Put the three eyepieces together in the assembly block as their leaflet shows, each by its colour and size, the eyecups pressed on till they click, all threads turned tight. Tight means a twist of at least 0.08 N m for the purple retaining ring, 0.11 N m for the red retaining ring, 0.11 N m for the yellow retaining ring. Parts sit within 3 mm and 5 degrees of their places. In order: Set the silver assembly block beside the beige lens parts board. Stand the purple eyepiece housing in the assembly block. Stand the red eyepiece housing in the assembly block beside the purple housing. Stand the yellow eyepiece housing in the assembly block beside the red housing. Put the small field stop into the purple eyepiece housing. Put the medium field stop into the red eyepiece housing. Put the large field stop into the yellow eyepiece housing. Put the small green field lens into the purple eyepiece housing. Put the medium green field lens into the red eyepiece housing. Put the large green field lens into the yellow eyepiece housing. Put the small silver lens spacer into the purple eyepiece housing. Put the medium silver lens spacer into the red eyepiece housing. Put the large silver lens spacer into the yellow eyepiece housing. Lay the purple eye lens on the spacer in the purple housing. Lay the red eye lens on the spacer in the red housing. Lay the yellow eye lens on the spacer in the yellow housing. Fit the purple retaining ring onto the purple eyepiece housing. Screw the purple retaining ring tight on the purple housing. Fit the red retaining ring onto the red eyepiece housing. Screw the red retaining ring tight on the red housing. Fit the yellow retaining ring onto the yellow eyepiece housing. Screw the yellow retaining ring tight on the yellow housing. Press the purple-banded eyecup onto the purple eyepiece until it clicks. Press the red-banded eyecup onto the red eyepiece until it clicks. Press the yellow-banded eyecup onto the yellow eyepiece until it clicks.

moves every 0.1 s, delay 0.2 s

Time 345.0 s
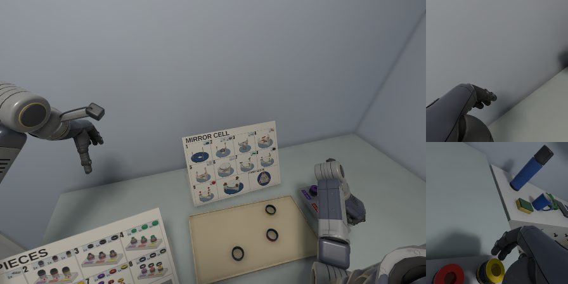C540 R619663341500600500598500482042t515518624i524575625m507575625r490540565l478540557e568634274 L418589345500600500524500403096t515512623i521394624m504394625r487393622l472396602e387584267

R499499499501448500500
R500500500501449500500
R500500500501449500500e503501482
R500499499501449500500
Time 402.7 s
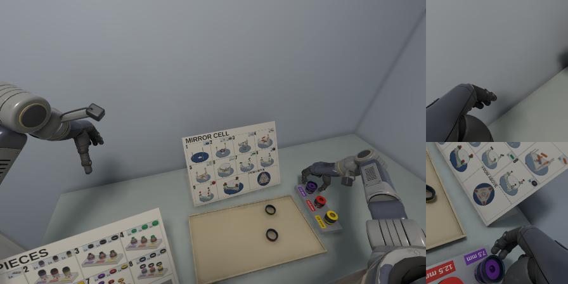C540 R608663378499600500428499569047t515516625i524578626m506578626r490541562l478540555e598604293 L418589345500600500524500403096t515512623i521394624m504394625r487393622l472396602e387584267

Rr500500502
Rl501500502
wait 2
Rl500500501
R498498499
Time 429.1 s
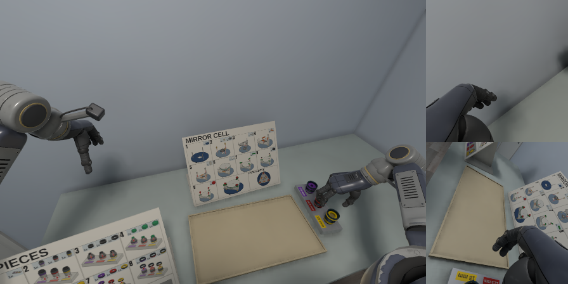C540 R603641343501600500401501515060t515509624i524584626m506584625r490541566l479539559e607608273 L418589345500600500524500403096t515512623i521394624m504394625r487393622l472396602e387584268

hold
hold
hold
R499499499
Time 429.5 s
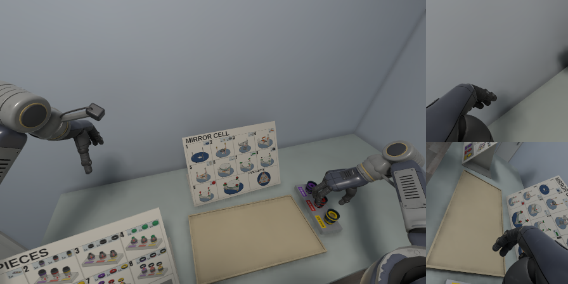C540 R600639343500600500401500515060t515509624i524584626m506584625r490541566l479539559e608607272 L418589345500600500524500403096t515512623i521394624m504394625r487393622l472396602e387584268

hold
hold
hold
hold
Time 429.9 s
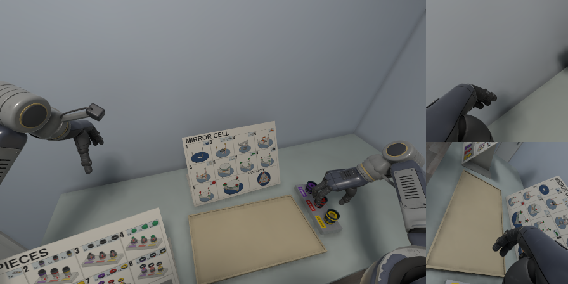C540 R600639343500600500401500515060t515509624i524584626m506584625r490541566l479539559e608607272 L418589345500600500524500403096t515512623i521394624m504394625r487393622l472396602e387584268

hold
hold
hold
hold
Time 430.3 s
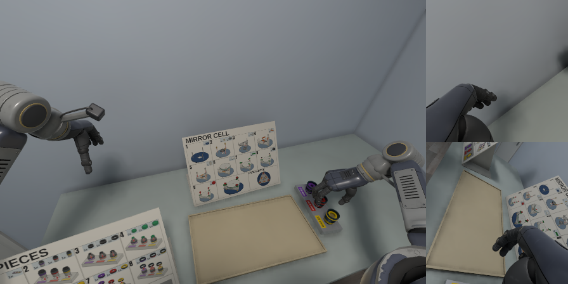C540 R600639343500600500401500515060t515509624i524584626m506584625r490541566l479539559e608607272 L418589345500600500524500403096t515512623i521394624m504394625r487393622l472396602e387584268

done
